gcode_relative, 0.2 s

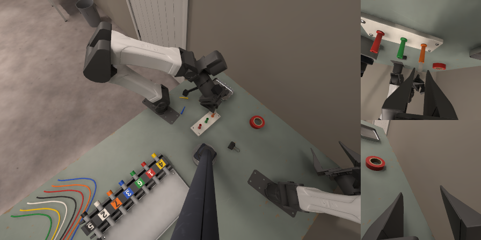R 273 -320 127, 75 60 -28, 60 -45 66, 75. L 181 85 76, 0 -76 -65, 100 0 1, 24. Camera -116 35 619, 28 23 -93, 62 -78 0

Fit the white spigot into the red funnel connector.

T2 G91 G1 X-1.2 Y-5.4 Z-8.5 A-0.1 B0.3 C-0.4 S24.1
